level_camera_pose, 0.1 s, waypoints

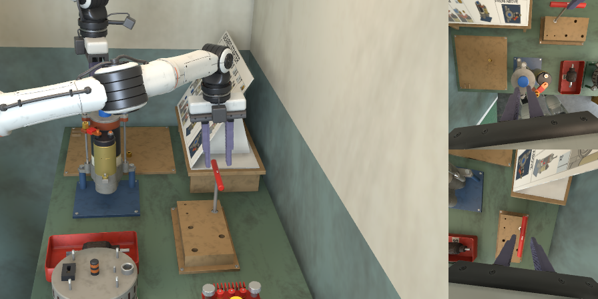R 29 668 1197, 8 100 1, 98 -8 16, 39. L -281 572 1301, 0 100 0, 33 0 -94, 19. Base. Camera 846, 3 47 88, 100 -7 0
R507667549508600501598492516039 L430643575500600500533500406019 B500500500

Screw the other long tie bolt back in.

R507667549508600501598492517039 L426643575499600500594501465019
